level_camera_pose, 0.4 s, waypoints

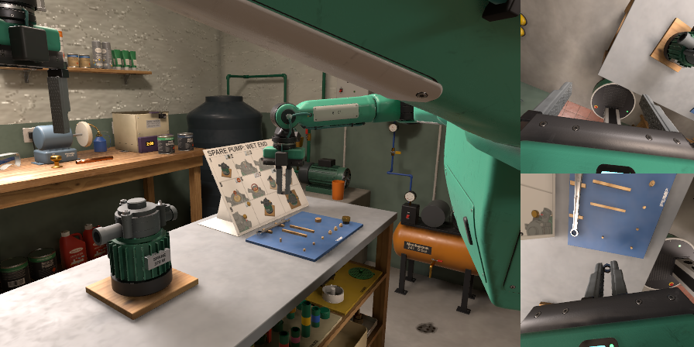R 65 269 1024, -1 100 -1, 96 1 -26, 12. L -293 40 453, 0 100 0, 34 0 94, 110. Base. Camera 1265, 0 21 98, 100 1 0
R516567506499600499596501474012 L427510363500600500534500594110 B500500500

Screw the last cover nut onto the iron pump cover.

R493556489499600499598501521000
